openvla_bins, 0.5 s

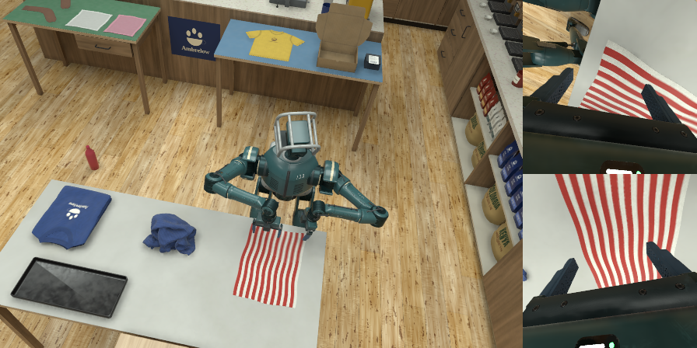R 24 284 1950, -7 66 75, 98 18 -6, 110. L 218 279 2076, -25 56 79, 4 82 -57, 110. Base. Camera 2618, 7 -66 -75

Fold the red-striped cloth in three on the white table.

128 128 128 128 128 128 255 126 129 135 104 171 137 255 128 128 128
